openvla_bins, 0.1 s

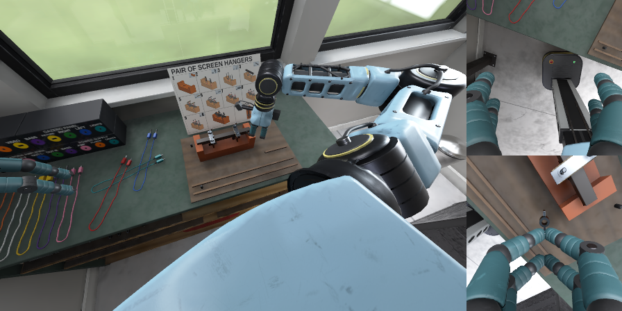R 94 -82 586, 0 52 85, 29 -82 50, 0, tips 18 -5 131, 19 7 131, -19 5 130, -19 -5 130. L -343 77 245, 0 52 85, 81 -50 31, 112, tips 19 66 131, 19 -66 131, -19 -66 131, -19 66 131. Base. Head -36 58. Camera 629, 0 -52 -85

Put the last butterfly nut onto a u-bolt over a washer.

125 128 128 128 109 95 1 128 128 128 128 128 128 128 128 128 128 128 128 128 128 128 128 128 128 255 128 128 128 128 128 128 128 128 128 128 128 128 128 128 128 128 128
